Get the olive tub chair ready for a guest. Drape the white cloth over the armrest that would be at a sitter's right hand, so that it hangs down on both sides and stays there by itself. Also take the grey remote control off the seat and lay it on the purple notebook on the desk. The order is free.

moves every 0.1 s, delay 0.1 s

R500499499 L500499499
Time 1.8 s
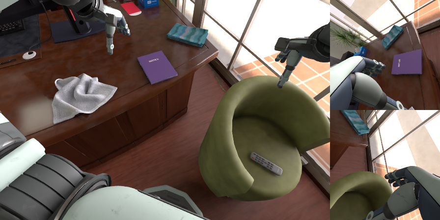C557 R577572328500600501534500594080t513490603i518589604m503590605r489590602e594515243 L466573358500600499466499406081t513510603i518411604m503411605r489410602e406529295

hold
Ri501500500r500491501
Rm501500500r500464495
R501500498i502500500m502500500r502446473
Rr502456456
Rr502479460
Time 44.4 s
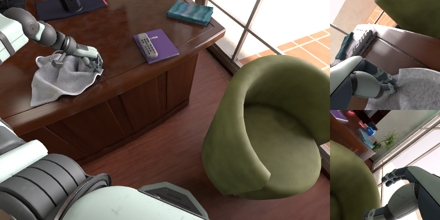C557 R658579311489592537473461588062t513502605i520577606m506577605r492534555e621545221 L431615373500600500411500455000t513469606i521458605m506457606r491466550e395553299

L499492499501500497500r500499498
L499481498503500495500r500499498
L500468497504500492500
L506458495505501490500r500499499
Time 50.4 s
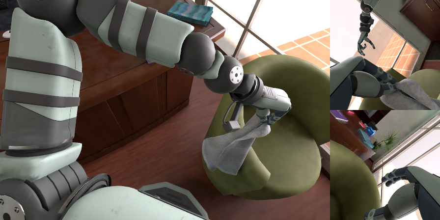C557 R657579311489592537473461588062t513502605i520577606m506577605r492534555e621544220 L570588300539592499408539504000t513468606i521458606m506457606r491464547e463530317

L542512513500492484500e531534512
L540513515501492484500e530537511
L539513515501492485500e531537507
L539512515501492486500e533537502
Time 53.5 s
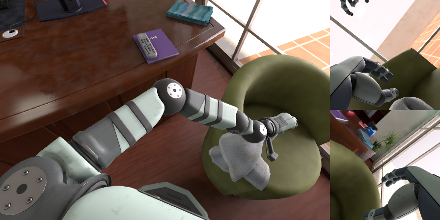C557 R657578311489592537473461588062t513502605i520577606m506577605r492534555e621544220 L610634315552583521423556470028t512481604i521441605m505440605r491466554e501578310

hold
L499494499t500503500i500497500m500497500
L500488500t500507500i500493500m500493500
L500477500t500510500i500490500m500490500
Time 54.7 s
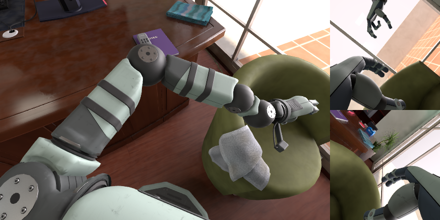C557 R657578311489592537473461588062t513502605i520577606m506577605r492534555e621544220 L598602310555582516421557478059t512497604i520425605m505425605r491466555e484555321

L461467490499507503500
L459470496499505506500e464475505
L457473502498503508500
L455476509498502511500
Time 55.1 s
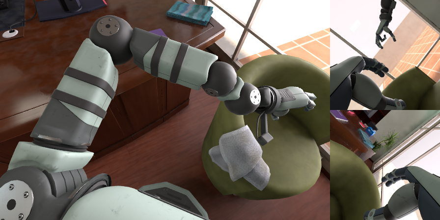C557 R657579311489592537473461588062t513502605i520577606m506577605r492534555e621544220 L581589308551585510416552484059t512497604i520425605m505425605r491466555e468545323

L455478512498501513500
L458480512498500512500
L463483511498500511500
L472487509498500509500e481491496
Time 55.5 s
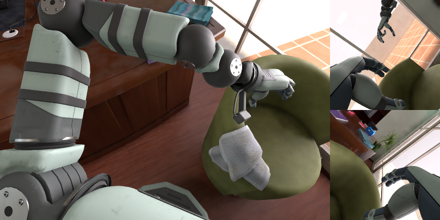C557 R657579311489592537473461588062t513502605i520577606m506577605r492534555e621545220 L563581312536593507409537483059t512497604i520425605m505425605r491466555e454534320

L482491505499500506500
L491496502
L496498500500500501500
hold
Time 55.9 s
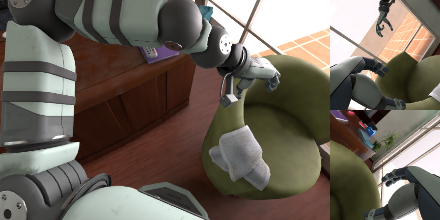C557 R657579311489592537473461588062t513502605i520577606m506577605r492534555e621545220 L556578314529595505406530483059t512497604i520425605m505425605r491466555e450533320

hold
hold
hold
hold
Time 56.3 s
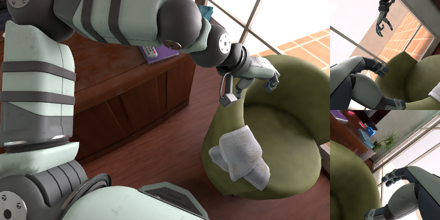C557 R657579311489592537473461588062t513502605i520577606m506577605r492534555e621545220 L556578314529596505406530483059t512497604i520425605m505425605r491466555e450533320

hold
hold
hold
hold
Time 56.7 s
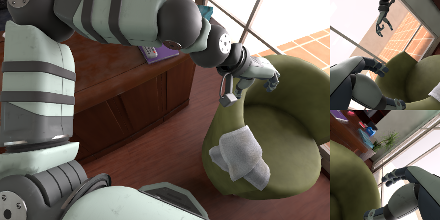C557 R657579311489592537473461588062t513502605i520577606m506577605r492534555e621545220 L556578314529596505406530483059t512497604i520425605m505425605r491466555e450533320

done
